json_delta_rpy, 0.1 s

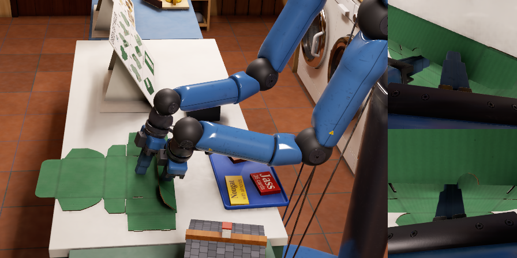R 613 4 19, 33 8 -94, -24 97 0, 0. L 545 88 50, 19 -42 -89, 2 90 -43, 0. Base. Camera 661 1436 1017, -12 -85 -51, -99 12 3

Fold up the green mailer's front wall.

{"left": {"position": {"x": -2.8, "y": -0.4, "z": 1.5}}}
